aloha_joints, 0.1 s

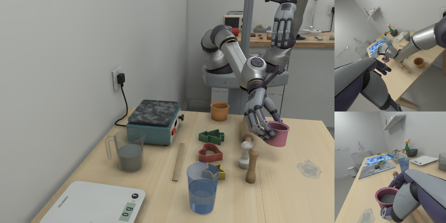R joints -3 70 56 -110 19 156, 870 -141 107, 56 46 -69, 66 -75 3, 46, tips 17 18 137, 25 81 138, 5 80 138, -14 76 134. L joints -42 19 110 -43 35 44, 464 -10 302, 0 0 -100, -91 42 0, 106, tips 17 12 136, 28 -115 137, 5 -116 138, -18 -116 134. Camera 1600 -468 514, -91 0 -42, 1 100 -2
[-0.737, 0.326, 1.919, -0.758, 0.611, 0.771, 1.00, 0.017, 0.012, 0.136, 0.028, -0.115, 0.137, 0.005, -0.116, 0.138, -0.018, -0.116, 0.134, -0.056, 1.222, 0.985, -1.914, 0.339, 2.731, 0.43, 0.017, 0.018, 0.137, 0.025, 0.081, 0.138, 0.005, 0.080, 0.138, -0.014, 0.076, 0.134]

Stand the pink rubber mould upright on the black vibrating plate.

[-0.737, 0.326, 1.920, -0.759, 0.611, 0.772, 1.00, 0.017, 0.012, 0.136, 0.028, -0.115, 0.137, 0.005, -0.116, 0.138, -0.018, -0.116, 0.134, 0.015, 1.123, 1.047, -1.929, 0.128, 2.614, 0.41, 0.017, 0.019, 0.137, 0.025, 0.081, 0.138, 0.005, 0.079, 0.138, -0.014, 0.076, 0.134]
